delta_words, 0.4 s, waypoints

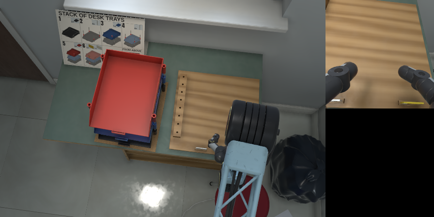R 284 1380 350, 14 66 74, 99 -6 -13, 63, tips 0 -47 176, 30 122 159, 0 39 178, -30 122 159. Camera 1522, 0 94 34, 100 0 0

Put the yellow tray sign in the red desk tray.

R right 83 down 76 near 48 ccw 1 close 1t500503500i500502498m500502500r500502497
